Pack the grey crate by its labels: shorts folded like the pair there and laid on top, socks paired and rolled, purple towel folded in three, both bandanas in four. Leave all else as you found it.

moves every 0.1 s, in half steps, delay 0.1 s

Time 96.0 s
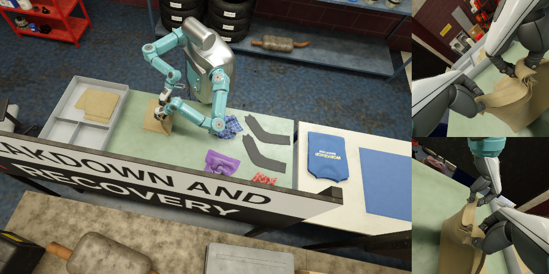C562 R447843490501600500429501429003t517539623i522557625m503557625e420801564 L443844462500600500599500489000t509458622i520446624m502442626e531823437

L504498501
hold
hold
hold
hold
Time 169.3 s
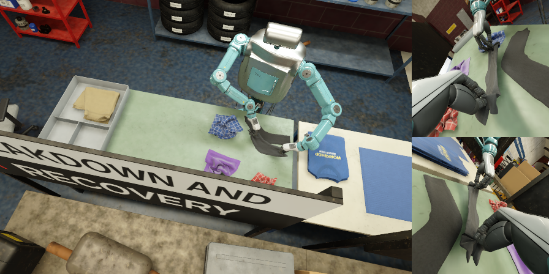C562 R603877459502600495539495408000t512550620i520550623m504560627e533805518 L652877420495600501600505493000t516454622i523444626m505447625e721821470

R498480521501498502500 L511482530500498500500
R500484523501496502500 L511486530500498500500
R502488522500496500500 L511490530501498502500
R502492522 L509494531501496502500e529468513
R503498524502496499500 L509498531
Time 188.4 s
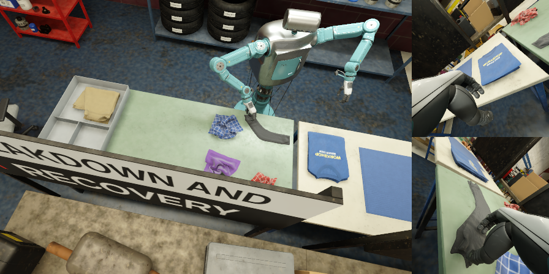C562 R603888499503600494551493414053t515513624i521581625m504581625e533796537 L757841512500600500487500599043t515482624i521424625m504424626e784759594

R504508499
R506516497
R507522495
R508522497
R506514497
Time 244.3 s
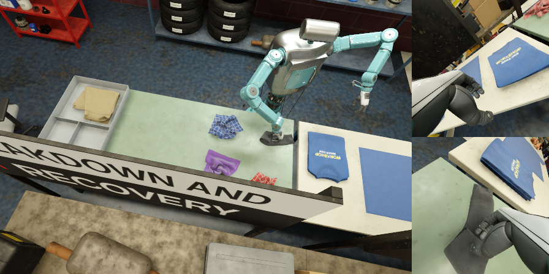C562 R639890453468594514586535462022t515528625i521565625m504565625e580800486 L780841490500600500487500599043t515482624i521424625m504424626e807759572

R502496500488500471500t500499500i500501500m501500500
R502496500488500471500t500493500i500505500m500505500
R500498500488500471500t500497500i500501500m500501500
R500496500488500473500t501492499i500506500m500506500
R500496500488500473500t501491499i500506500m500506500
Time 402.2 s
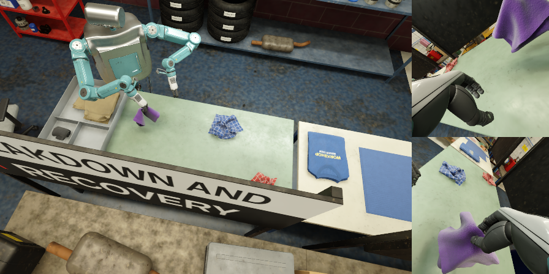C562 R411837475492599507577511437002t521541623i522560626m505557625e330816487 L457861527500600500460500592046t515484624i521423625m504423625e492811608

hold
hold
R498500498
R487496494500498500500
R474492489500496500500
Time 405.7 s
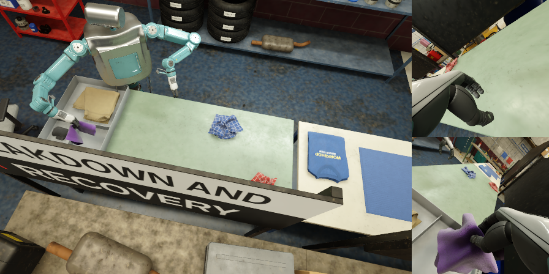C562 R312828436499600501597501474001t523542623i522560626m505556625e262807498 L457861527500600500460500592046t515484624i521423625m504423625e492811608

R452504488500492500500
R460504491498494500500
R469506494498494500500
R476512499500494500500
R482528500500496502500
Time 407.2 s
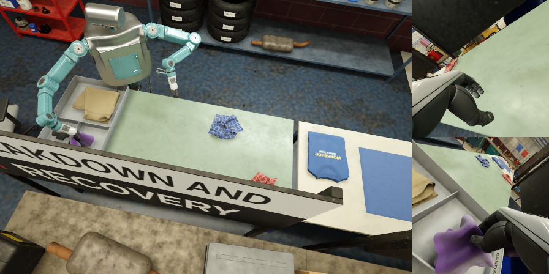C562 R303862433488599502597512481001t523542623i522560626m505555624e263815501 L457861527500600500460500592046t515484624i521423625m504423625e492811608

R537554493501500508500
R539552493501500508500t497529484
R541550490501500508500
R541550492501500508500
R543550492501500506500
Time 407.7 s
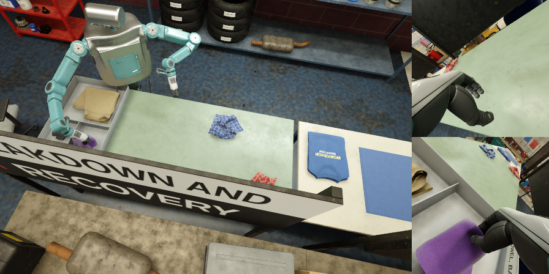C562 R313876431481598504596520481001t523542623i522560626m505555624e273821497 L457861527500600500460500592046t515484624i521423625m504423625e492811608

R545546492501500504500
R545544492501500504500
R537536493
R529526494500498502500
R516514496
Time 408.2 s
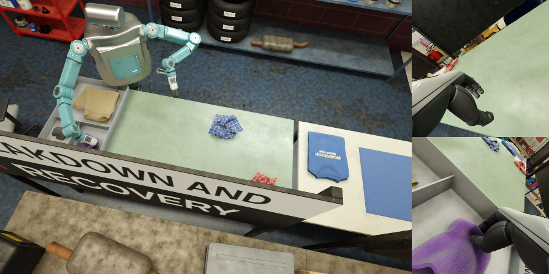C562 R323887429477597505595523481001t523542623i522560626m505555624e284825494 L457861527500600500460500592046t515484624i521423625m504423625e492811608

hold
hold
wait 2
R496488501499502496500
R492472501497502494500
R488452504497500490500
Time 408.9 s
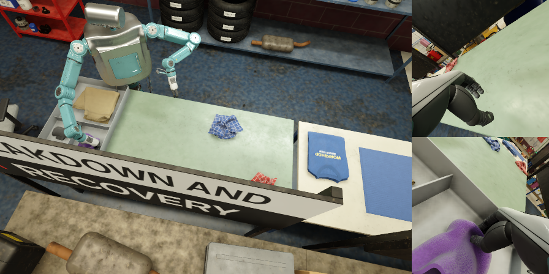C562 R324887429477597505596523482001t523541623i522560626m505555624e286826493 L457861527500600500460500592046t515484624i521423625m504423625e492811608

R488436504496500486500
R490430501498500484500
R494430501498500484500
R498428500498500484500e470476504
R498428502498500484500
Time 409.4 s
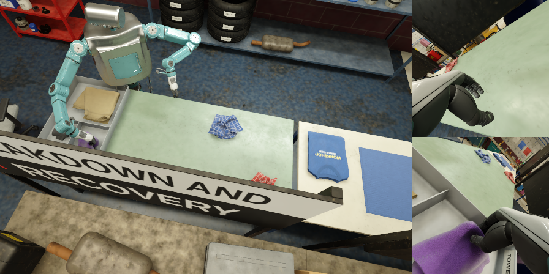C562 R322871429489599502598511481001t523542623i522560626m505555624e277822495 L457861527500600500460500592046t515484624i521423625m504423625e492811608

R496430503498500484500
R498430500498500484500
R500430500496500486500
R502430500496500486500
R506430499498500484500
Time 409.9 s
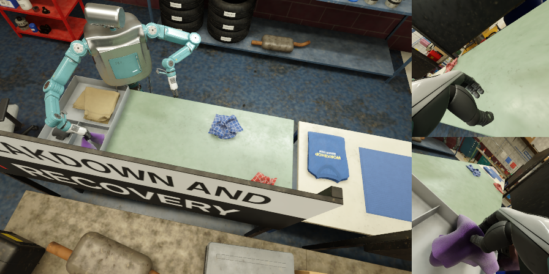C562 R323853429503600499598497481000t523542622i522560626m505555624e271817496 L457861527500600500460500592046t515484624i521423625m504423625e492811608

R508432497498500484500
R506446497498500488500
R504460499499500492500
R504480499
R502492500500500498500
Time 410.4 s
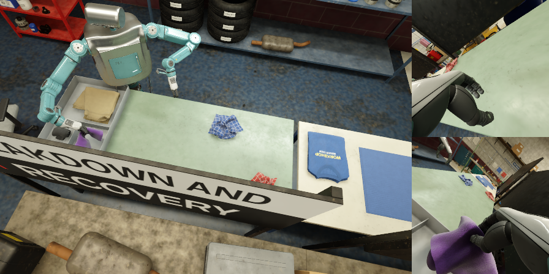C562 R324837429514599497597486481000t523542622i522560626m505555624e270814495 L457861527500600500460500592046t515484624i521423625m504423625e492811608

hold
hold
hold
hold
hold
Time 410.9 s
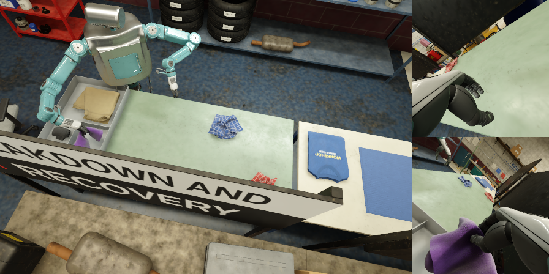C562 R325836429515599497597485481000t523543622i522560626m505555624e270814495 L457861527500600500460500592046t515484624i521423625m504423625e492811608

hold
hold
hold
hold
hold
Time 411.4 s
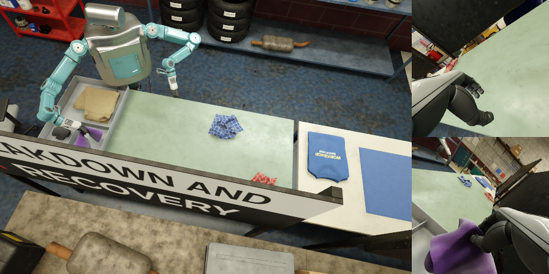C562 R325836429514599497597485481000t523543622i522560626m505555624e270814495 L457861527500600500460500592046t515484624i521423625m504423625e492811608

hold
hold
hold
hold
R492498501499500492500
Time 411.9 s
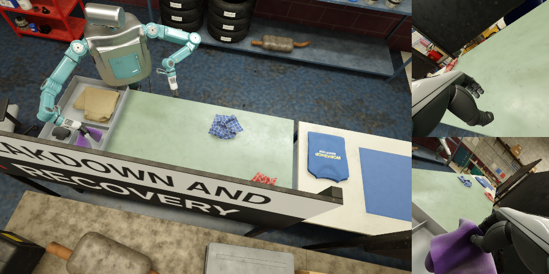C562 R325836429514599497597485481000t523543622i522560626m505555624e270814495 L457861527500600500460500592046t515484624i521423625m504423625e492811608

R484496502496500486500
R473496506495500480500
R467494507494500475500t497528485
R463496507496500470500
R461498507496498470500
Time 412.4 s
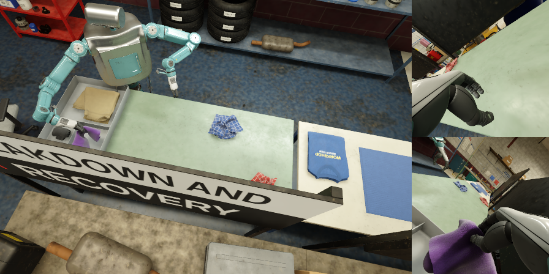C562 R320835430528596494594472482000t523543622i522561626m505555624e266815499 L457861527500600500460500592046t515484624i521423625m504423625e492811608

R459500508494498471500
R459502508494500471500
R459504508494502471500
R459504508494500471500
R457506508494500471500
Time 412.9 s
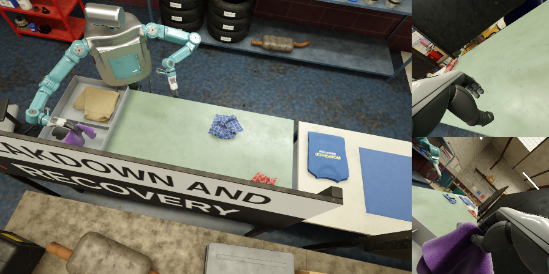C562 R310835432552584489583447484000t523543622i522561627m505555625e261820506 L457861527500600500460500592046t515484624i521423625m504423625e492811608

R459508508494500473500
R467506509497500476500i497472487
R475504506498500482500m500489495
R486504504
hold
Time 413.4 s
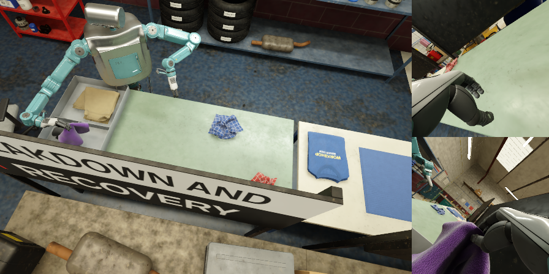C562 R301836433570570486569428487000t524544622i523561627m505556625e261824509 L457861527500600500460500592046t515484624i521423625m504423625e492811608

hold
hold
hold
hold
hold
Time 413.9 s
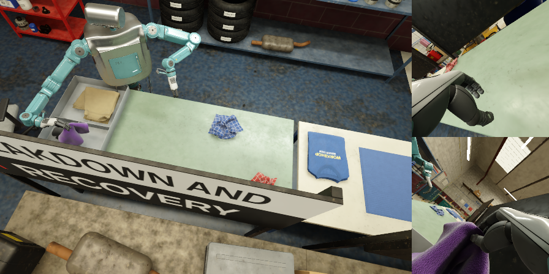C562 R301836433571569486568428487000t524544622i523561627m505556625e261825509 L457861527500600500460500592046t515484624i521423625m504423625e492811608

hold
hold
hold
hold
hold
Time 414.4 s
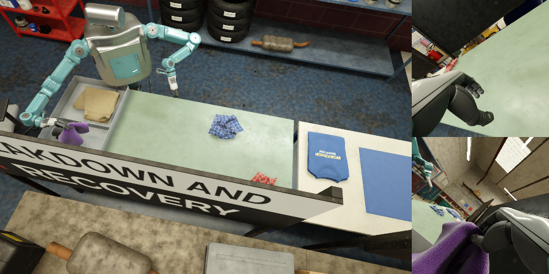C562 R301836433571570486568428487000t524544622i523561627m505556625e261824509 L457861527500600500460500592046t515484624i521423625m504423625e492811608

hold
hold
hold
hold
hold
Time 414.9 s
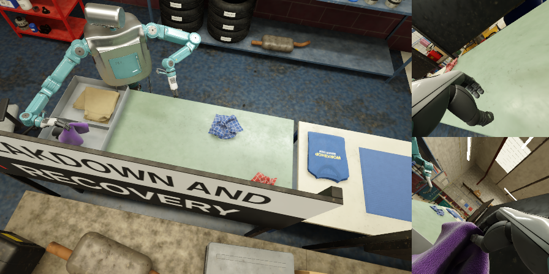C562 R301836433571570486568428487000t524544622i523561627m505556625e261824509 L457861527500600500460500592046t515484624i521423625m504423625e492811608

hold
hold
R513496504500498500500
R528490510500498502500e491500511
R543486518501496504500
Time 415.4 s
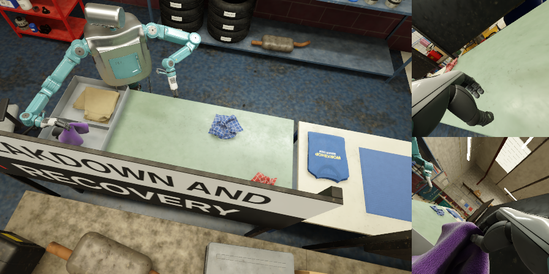C562 R302836434571570486568428487000t524544622i523561627m505556625e261825509 L457861527500600500460500592046t515484624i521423625m504423625e492811608

R552482525501496506500
R556484527501496506500
R558484526501496506500
R558486528501496506500
R557488530501496508500e489498510
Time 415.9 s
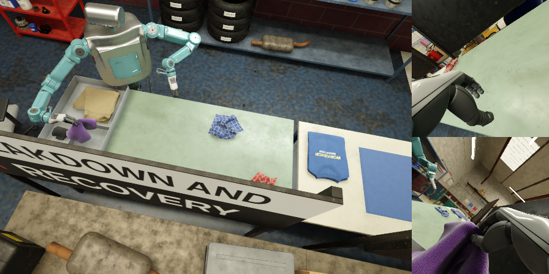C562 R315832440567574489573432489000t524544622i523561627m505555625e259826513 L457861527500600500460500592046t515484624i521423625m504423625e492811608

R557488530501496506500e491496507
R557490530501496506500
R555492533501496506500
R555496533501496506500
R555498533501494506500t496528485
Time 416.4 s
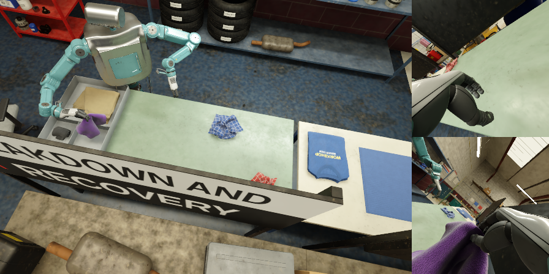C562 R330829448562578492578438491000t524543622i523561627m505555625e257825515 L457861527500600500460500592046t515484624i521423625m504423625e492811608

R556500537501494506500
R556500541501496504500
R559500544501496504500i496472487
R561504548501494506500e501496494
R561504548499494506500e503494492
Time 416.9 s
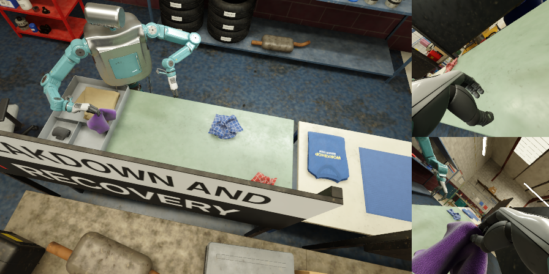C562 R345830459558582495581442494000t524543622i523561627m505555625e258826514 L457861527500600500460500592046t515484624i521423625m504423625e492811608

R561506548499496504500
R559506550501496504500
R557508549501496506500
R555510545501494506500
R550512541501494504500
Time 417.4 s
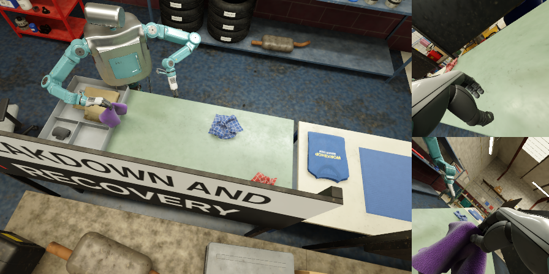C562 R360831472553585497585447497000t524543622i523561627m505554625e260826511 L457861527500600500460500592046t515484624i521423625m504423625e492811608

R545512536501496504500
R538514529501496506500
R531516522501494506500
R524524515501496506500
R517536510499496506500
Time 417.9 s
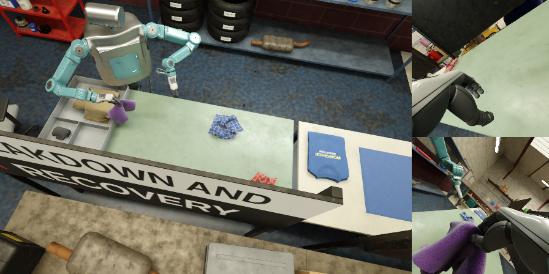C562 R372835481549587500587451501000t524543622i523560626m505554625e267829508 L457861527500600500460500592046t515484624i521423625m504423625e492811608

R513552506499496506500
R511566505501498506500
R514568502501498506500
R518562498499498506500
R525554489499500508500
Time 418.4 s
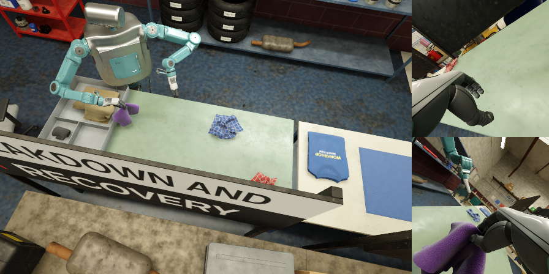C562 R375849483544590502590456503000t525543622i523560626m505554625e271834509 L457861527500600500460500592046t515484624i521423625m504423625e492811608

R534550481499500508500
R541546476499500508500
R545544474499500510500
R545542474499500510500
R545540474499500510500
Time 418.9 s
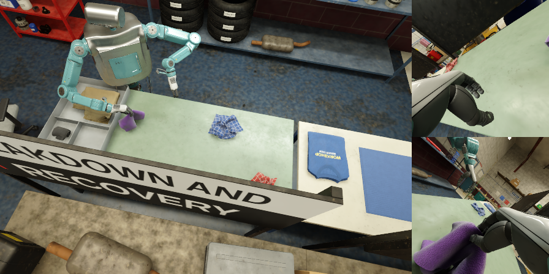C562 R384863478537593501593463504000t524542622i523560626m505554625e282840506 L457861527500600500460500592046t515484624i521423625m504423625e492811608

R545540474500502512500
R545542476498502516500
R545542476499502518500
R547540475499502518500
R547538475499502518500t496530484
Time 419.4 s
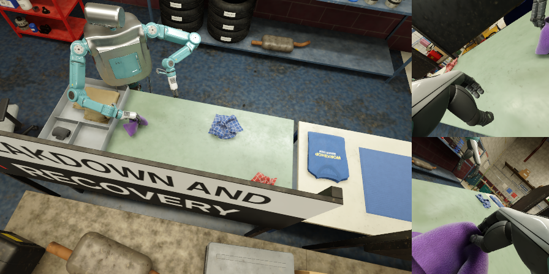C562 R396874471525597501597475503000t524542623i523560626m505553625e299841501 L457861527500600500460500592046t515484624i521423625m504423625e491811608

R549536475499502518500
R549534473499504520500
R551534473499504522500
R555530472499504522500
R555528472499504522500
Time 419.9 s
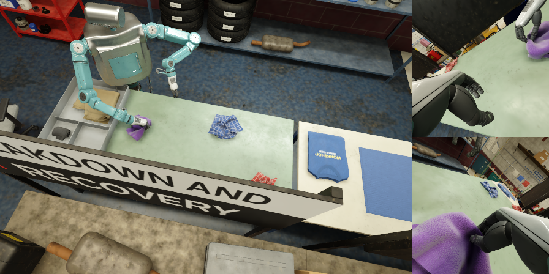C562 R408884464507600500600493501000t524542623i523559626m505553624e320837497 L457861527500600500460500592046t515484624i521423625m504423625e491811608

R543522478501504520500
R530514484500504516500
R515508490
hold
R500500498
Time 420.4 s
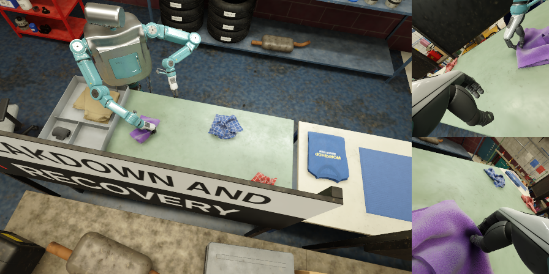C562 R418889459492600501600508498000t524541623i523559626m505553624e341827498 L457861527500600500460500592046t515484624i521423625m504423625e491811608

hold
hold
R500502500498500500500t496528486i497476489
R502504500t493515494i498485494m499497498
R504504499t492498500i499498498m499505500
R506502499t491494501i500499499m499506501
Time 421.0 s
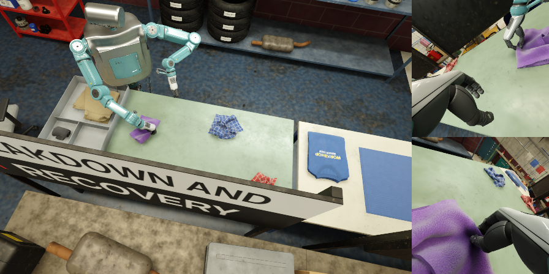C562 R418890459492600500600508498001t524541623i522559626m504553624e341827498 L457861527500600500460500592046t515484624i521423625m504423625e492811608

R506500501t490488501i499505499m500511501
R506498501t492493501i500502500m500506501
R508496499t494489500i500507499m500508500
R510496499t499496500i500502500m500502500
R510494501t502494500i500507500m500506500
